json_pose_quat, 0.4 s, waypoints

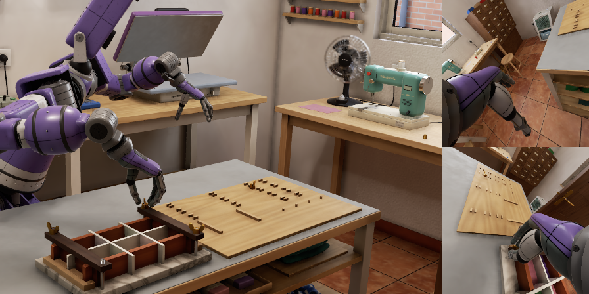R 366 -500 95, 0 0 -100, 98 20 0, 15, tips 15 32 124, 21 61 126, 4 62 125, -12 63 122. L 455 302 121, 0 0 -100, -100 0 0, 96, tips 15 12 123, 21 -106 124, 4 -106 125, -13 -107 122. Base. Camera 525 -1984 654, 2 96 -27, 100 0 4
{"right": {"position": [0.366, -0.500, 0.095], "rotation": [0.002, -0.632, -0.775, 0.000], "gripper": 0.015, "thumb": [0.015, 0.032, 0.124], "index": [0.021, 0.061, 0.126], "middle": [0.004, 0.062, 0.125], "ring": [-0.012, 0.063, 0.122]}, "left": {"position": [0.455, 0.302, 0.121], "rotation": [0.000, 0.708, -0.707, -0.001], "gripper": 0.096, "thumb": [0.015, 0.012, 0.123], "index": [0.021, -0.106, 0.124], "middle": [0.004, -0.106, 0.125], "ring": [-0.013, -0.107, 0.122]}, "base": [0.000, 0.000, 0.000]}

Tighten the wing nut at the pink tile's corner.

{"right": {"position": [0.370, -0.500, 0.095], "rotation": [0.003, -0.735, -0.679, -0.001], "gripper": 0.005, "thumb": [0.015, 0.037, 0.123], "index": [0.021, 0.054, 0.125], "middle": [0.004, 0.057, 0.125], "ring": [-0.012, 0.053, 0.122]}}
